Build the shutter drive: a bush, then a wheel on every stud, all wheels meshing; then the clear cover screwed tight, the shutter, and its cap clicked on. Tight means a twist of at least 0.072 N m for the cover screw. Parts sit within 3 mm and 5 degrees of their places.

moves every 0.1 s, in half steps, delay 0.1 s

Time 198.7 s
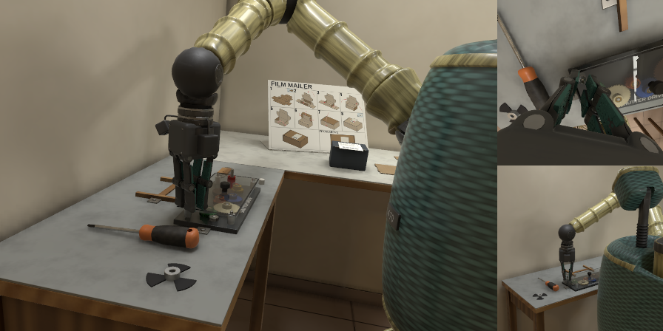C514 R478562413500600500563500577016e519455515

R504506503500466498500e495516509
R502506498500522498500
R499506492502566500500e500474476
R496506489502594500497e501462464
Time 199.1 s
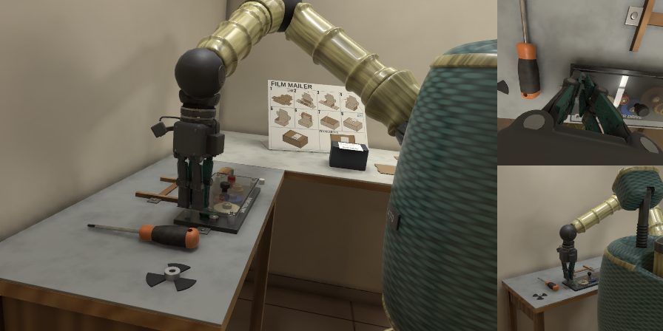C514 R479562414500600499542501591009e519458517

R491506491500608500500e504456460
R489506492500612500500e506452456
R487506494500614500500e509450453
R486506496502616500500e513448449
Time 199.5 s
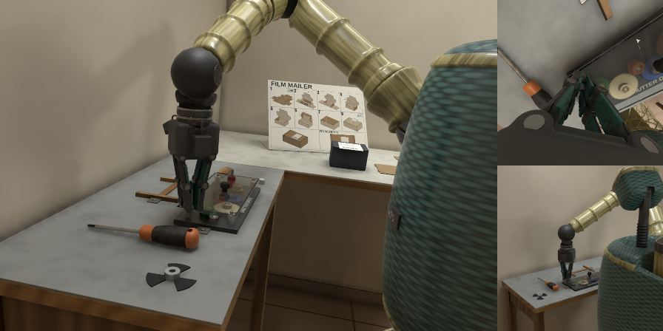C514 R477562412500600500593500538008e520449510

R484504500502618500500e514448447
R484504502502618502500e516446444
R485504506502618502500e521442438
R487504508502618500500e524444435
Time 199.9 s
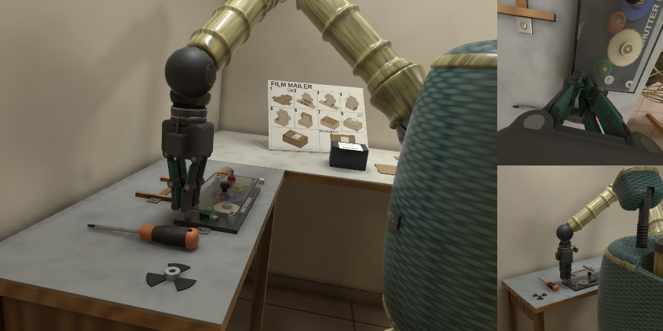C514 R475562412500600500589500455008e524438500

R488504510502618500500e524442431
R490504513502618502500e527442425
R492504515502620502500e530442417
R496504516502620500500e533446412
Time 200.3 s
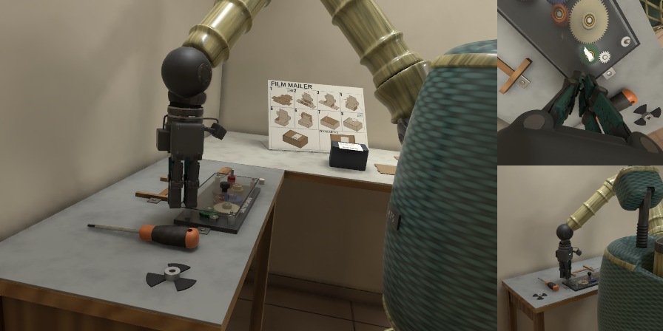C514 R473562414500600500524499403008e529427487

R498504516502620500500e534448404
R502504516504618501500e533452398
R504504515504620501500e532456393
R506504513504618501500e532462391
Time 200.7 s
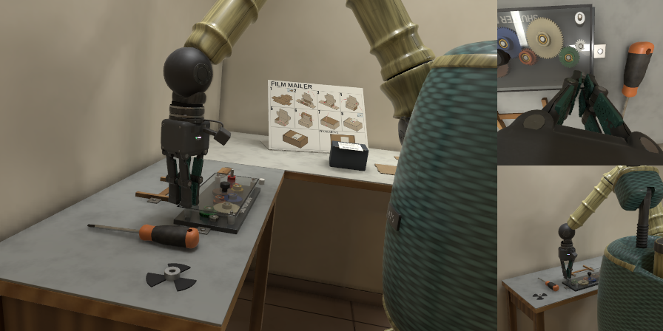C514 R474562416501600498450499413008e536416469

R508502511504618501507e533468388
R509502509504620501500e533476388
R511502506504618501500e530482389
R512502504502618500500
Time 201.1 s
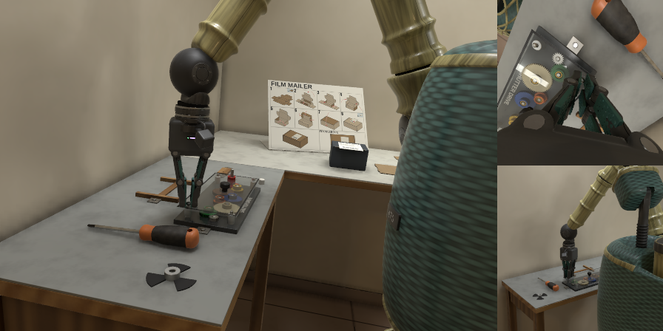C514 R476562417500600499400500493009e544409448

R510502499502618500500
R508502497502620500500e525502386
R507502495502610500500e523506398
R505502497502590500500
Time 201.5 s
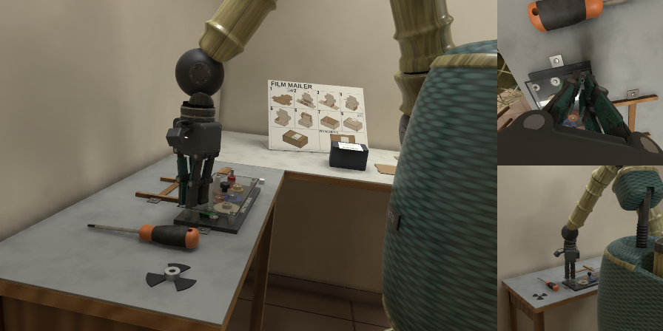C514 R478562417500600499430500572009e550408425

R502502498502562500500
R500502500502532500500
hold
hold
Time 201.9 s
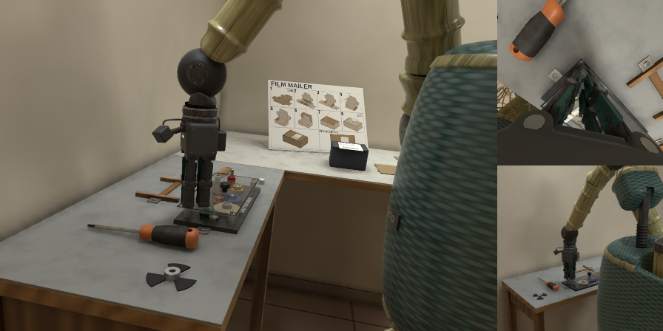C514 R479562415500600500468500595009e553409413

R497502508500476500510
R497500510500446500506
R494500511500420498500e481494574
R488502510502400500500e474496593
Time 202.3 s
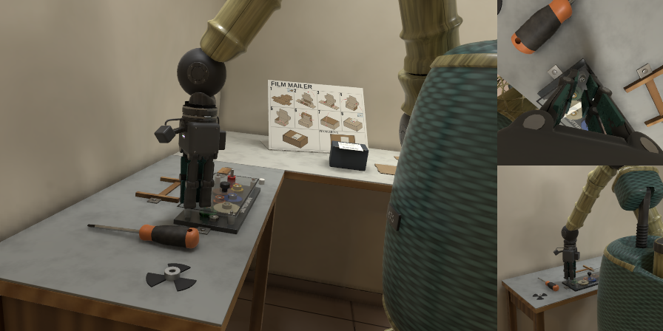C514 R479562416500600499451501587017e552408418

R487500508500390500500
R487500506500388498500
R488500502500388500500e472512597
R488502498500388500500e469516603
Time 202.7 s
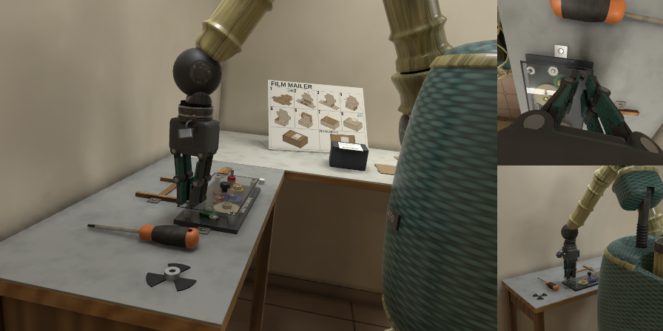C514 R477562418500600500406500535015e546408439

R488502498500390498500e469522599
R486502496500390498500
R489502490500388500500
R492502489500388500500e464538592
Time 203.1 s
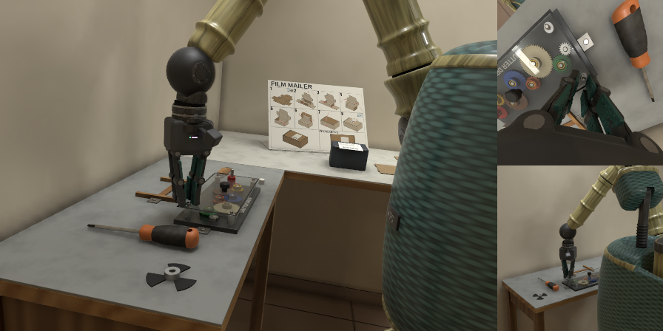C514 R474562418500600500412500453015e540413460

R496502489500388498500
R496502489498388498500
R500502486498388498500e466552580
R502502484500388500500e467554574
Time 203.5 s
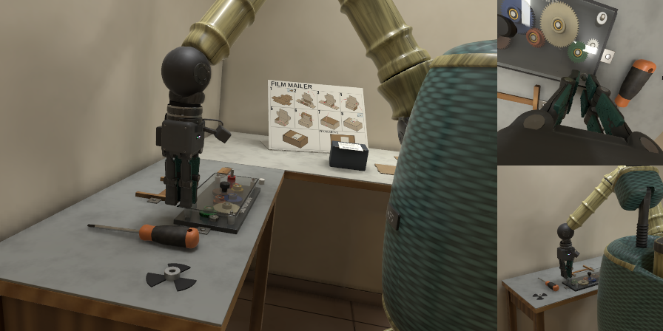C514 R472562416500600500478500402015e532422480

R504502486500388500500e470556568
R508502489500390498500e471556560
R510502489500388498500e474556557
R511502492498388498500e476554553
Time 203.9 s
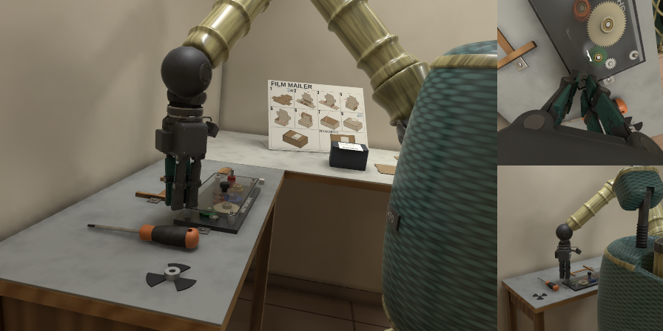C514 R473562413500600500567500426015e526434495

R513502494498388498500e479552549
R515502496500388500500e481550546
R514504500500388500500e483552544
R514504502500388498500e486550542
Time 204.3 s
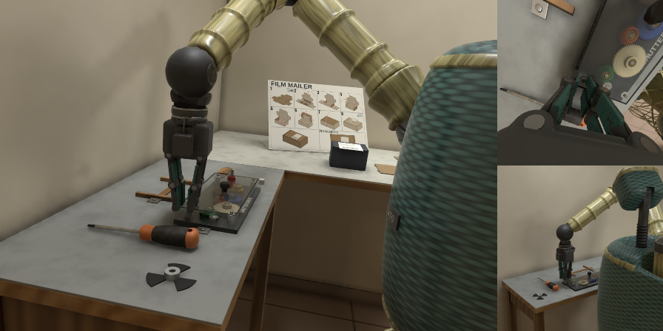C514 R476562411500600500600500502015e521445506

R511504506498390498500e488550541
R511504508498394498500e493546537
R509506507500410498500e492538529
R507506505500434498494e493530519
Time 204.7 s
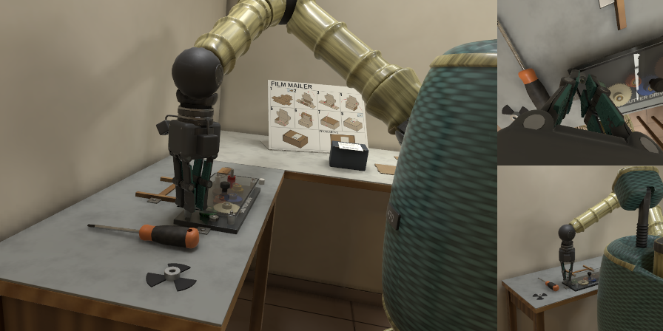C514 R478562413500600500566500575015e519456515

R502506500500484498500e495508503
R501506496500536500500
R495504491502576500497e502470472
R493504491502600498500e503462464
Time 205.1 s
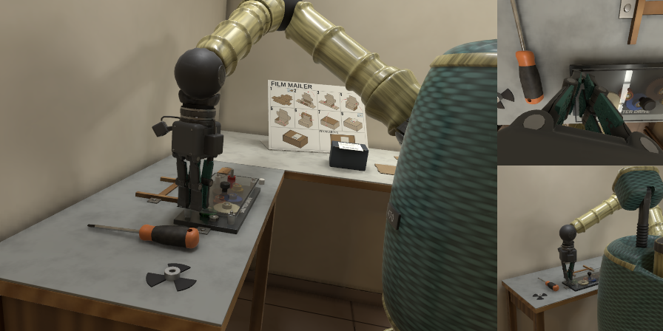C514 R479562413500600499554501584009e519457517

R489504492500610500500e506456460
R487504494500612500500e508450457
R486504496502616500500e511448451
R484504498502618502500e513448449
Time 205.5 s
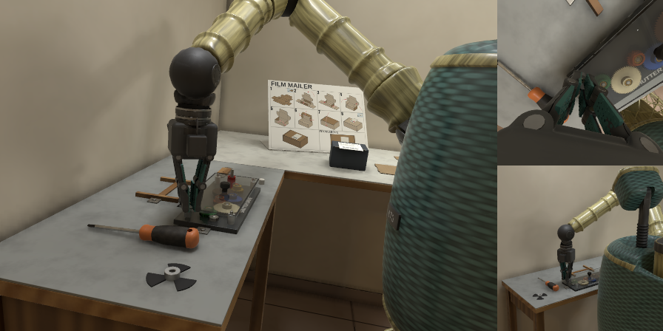C514 R477562412500600500594500533008e520448509

R484504502502618502500e516446448
R485504504502616502500e520444444
R485504508502618502500e525444441
R486504510502618502500e525444437
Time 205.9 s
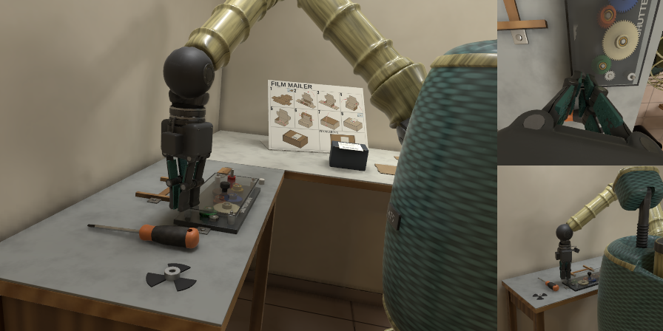C514 R474562412501600500580499441008e524437499

R488504512502618502500e528440429
R492504515502616502500e531440424
R494504515502618502500e532442416
R496504516504618503500e534444408
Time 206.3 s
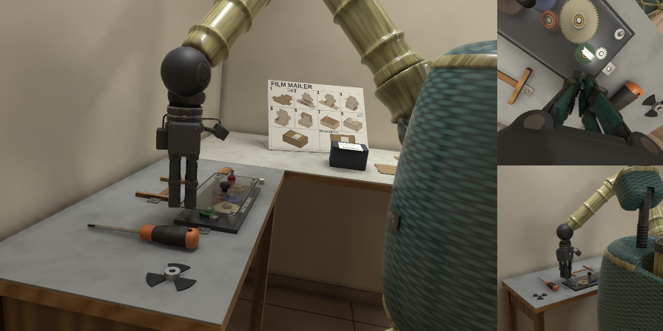C514 R473562414501600499507499400008e530426485

R500504516504618503500e535448400
R502504514504618503500e535452396
R504504513504618503500e534458392
R506502511504618501500e534464390
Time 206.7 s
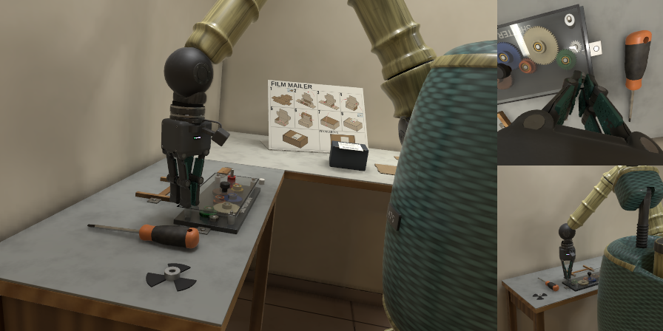C514 R474562417501600499429500430008e537415467

R509502509504618501500e533470388
R511502508504620501500e531476385
R510502503504618501500e531484383
R510502501504618501500e529490385
